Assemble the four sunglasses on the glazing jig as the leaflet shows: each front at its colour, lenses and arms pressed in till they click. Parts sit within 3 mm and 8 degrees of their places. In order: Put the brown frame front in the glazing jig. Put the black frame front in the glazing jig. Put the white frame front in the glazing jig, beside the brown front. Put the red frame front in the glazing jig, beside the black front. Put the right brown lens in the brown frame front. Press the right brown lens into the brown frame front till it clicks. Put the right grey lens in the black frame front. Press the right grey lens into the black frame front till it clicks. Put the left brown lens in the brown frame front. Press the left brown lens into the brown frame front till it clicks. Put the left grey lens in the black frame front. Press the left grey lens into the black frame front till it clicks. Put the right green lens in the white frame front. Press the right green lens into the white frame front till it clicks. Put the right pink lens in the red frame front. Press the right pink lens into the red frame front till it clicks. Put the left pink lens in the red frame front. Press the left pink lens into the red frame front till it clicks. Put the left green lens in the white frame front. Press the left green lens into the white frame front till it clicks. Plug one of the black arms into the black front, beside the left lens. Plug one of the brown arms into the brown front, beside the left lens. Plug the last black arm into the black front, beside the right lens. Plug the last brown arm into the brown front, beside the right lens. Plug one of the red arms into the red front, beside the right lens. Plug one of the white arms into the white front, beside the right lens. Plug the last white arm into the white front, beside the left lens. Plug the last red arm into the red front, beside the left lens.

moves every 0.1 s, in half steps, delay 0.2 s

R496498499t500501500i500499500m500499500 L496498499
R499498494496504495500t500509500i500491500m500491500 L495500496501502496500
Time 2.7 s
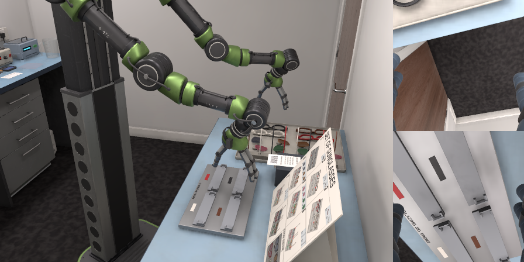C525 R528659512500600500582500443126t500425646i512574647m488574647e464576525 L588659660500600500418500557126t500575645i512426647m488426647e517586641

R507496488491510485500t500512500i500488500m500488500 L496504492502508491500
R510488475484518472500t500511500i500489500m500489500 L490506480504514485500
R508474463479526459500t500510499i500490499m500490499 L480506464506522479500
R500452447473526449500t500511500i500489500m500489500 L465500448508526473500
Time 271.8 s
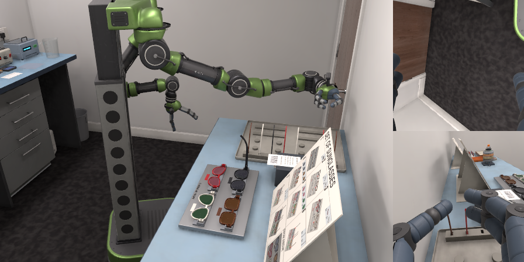C525 R626629580473508404404500527014t500484645i512515646m488515647e539620623 L479709714553585491416553508126t500575645i512426647m488426647e378652710

R497500500 L497502500
R497510498e502510501 L498512499e503514500
R497526498e500526500 L498528499e503530500
R497544498e502542501 L498544499e503546500
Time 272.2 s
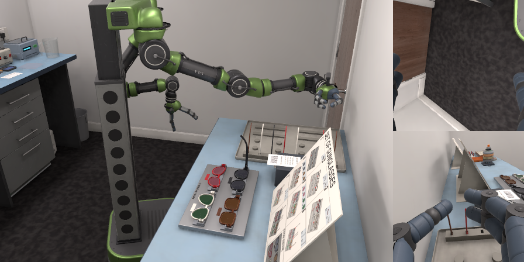C525 R626629581473507404404500527014t500484645i512515646m488515647e539620623 L479709714553584491416553508126t500575645i512426647m488426647e378652710

R497560500e502548501 L500560500e503554500
R497564500e502548501 L500564500e503556500
R497560500e502548501 L497562500e503556500
R497554500e502550501 L497556500e500556500
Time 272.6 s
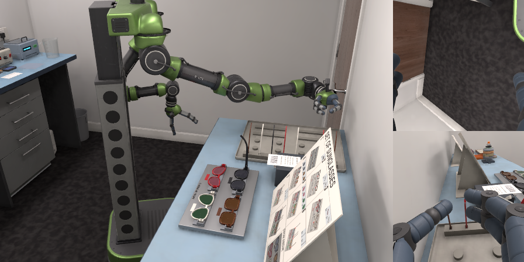C525 R626638581473507404404500527014t500484645i512515646m488515647e539628623 L479718714553585491416553508126t500575645i512426647m488426647e379660710

R497552500e502552501 L497554500e500556500
R497554500e502552501 L498554499e502558501
R497554500e502554501 L498554499e502558501
R498554499e500554500 L498556499e502558501
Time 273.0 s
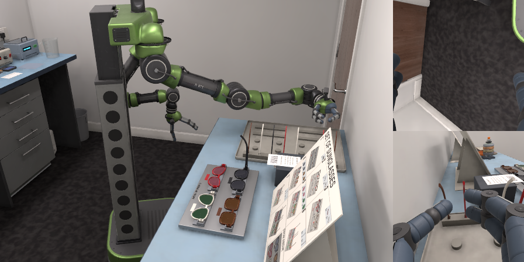C525 R626647581473507404404500527014t500484645i512515646m488515647e540636623 L479727714553585491416553508126t500575645i512426647m488426647e378668710

R498554499e500554500 L500556500e503558500
R497548498e500554500 L498550499e501558498
R496536499e500552500 L500536500e501552498
Re500534500 Le501534498
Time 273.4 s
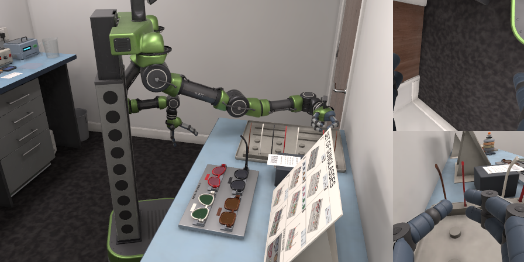C525 R626656581473507404404500527014t500484645i512515646m488515647e540646623 L479736714553585491416553508126t500575645i512426647m488426647e378677710

L497508500
hold
hold
hold
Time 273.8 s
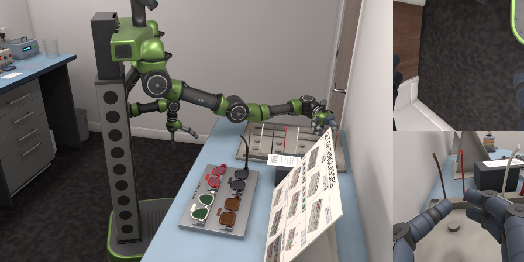C525 R626659581473508404404500527014t500484645i512515646m488515647e539650623 L479738714553584491416553508126t500575645i512426647m488426647e378681710

R501496511
R506490525
R509482535
R510474533
R511466499
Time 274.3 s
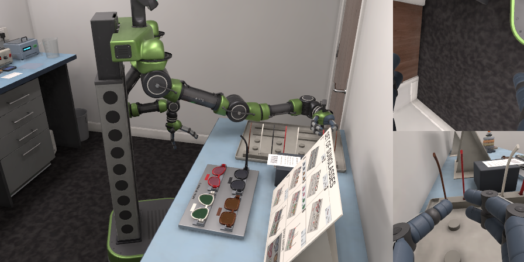C525 R627658583473507404404500527014t500484645i512515646m488515647e541646624 L479739714553585491416553508126t500575645i512426647m488426647e378681710

R511464456
R510492412
R507526386
R502554386
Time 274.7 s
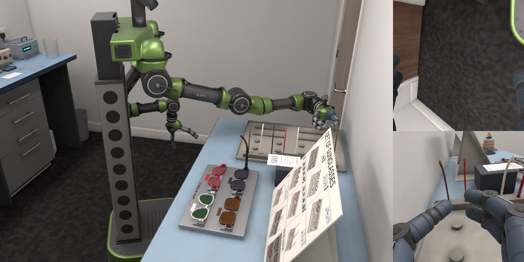C525 R629653582473507404404500527014t500484645i512515646m488515647e543642623 L479739714553584491416553508126t500575645i512426647m488426647e378681710

R497564399
R493550421
R490528441
R491510465
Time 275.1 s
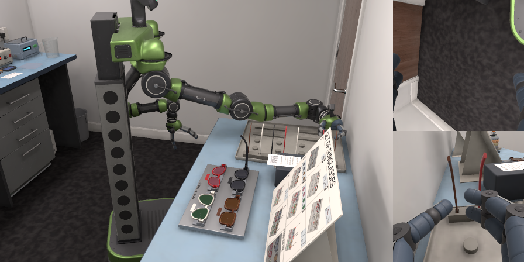C525 R630661565473507404404500527014t500484645i512515646m488515647e543645614 L479739714553585491416553508126t500575645i512426647m488426647e378681710

hold
hold
hold
hold
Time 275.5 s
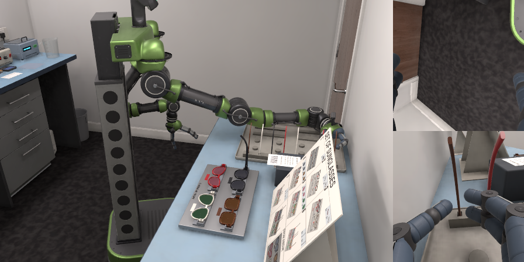C525 R629664559473508404404500527014t500484645i512515646m488515647e541649612 L479739714553585491416553508126t500575645i512426647m488426647e378681710

R494496488500498500500
R491494475501496498500
R487496465
R486496462500496500500
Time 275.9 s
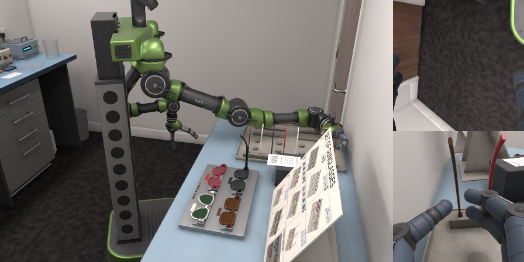C525 R629663557474508404404500526014t500484645i512515646m488515647e540651611 L479739714553585491416553508126t500575645i512426647m488426647e378681710

R487496465500496500500
R490496470
hold
R494498488
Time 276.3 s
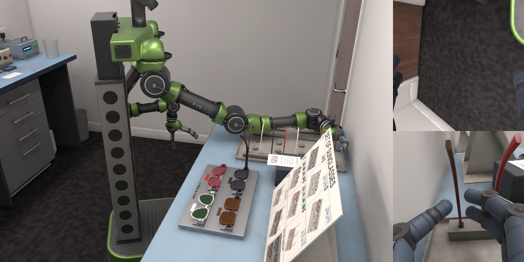C525 R627663552476508403403500524014t500484645i512515646m488515647e537657608 L479739714553585491416553508126t500575645i512426647m488426647e378681710

hold
hold
hold
R498498503t500503500i500497500m500495499
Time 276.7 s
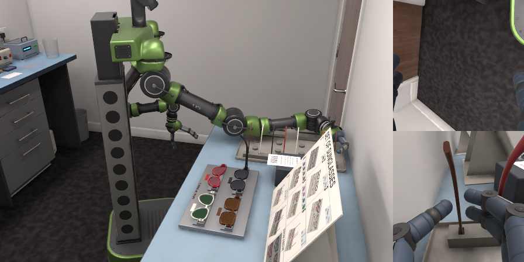C525 R627663550476508403403500524014t500484645i512515646m488515647e536658607 L479739714553585491416553508126t500575645i512426647m488426647e378681710

R499498504t500504500i500496500m500494499
hold
R498496503t500504500i500496500m500495500
R498488503t500504500i500496500m500496500
R498480503t500504500i500496500m500496500
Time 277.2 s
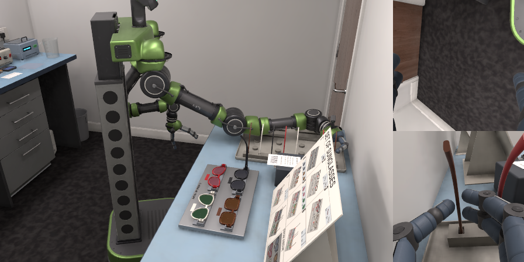C525 R627663551476508403403500524006t500488645i512512646m488510646e537658608 L479739714553585491416553508126t500575645i512426647m488426647e378681710

R499470502t500499500i500496500m500501500
R499462504t500501500i500500501m500499500
R499458504t500504498i500498499m500496498
R499458504t500509497i500496498m500493498
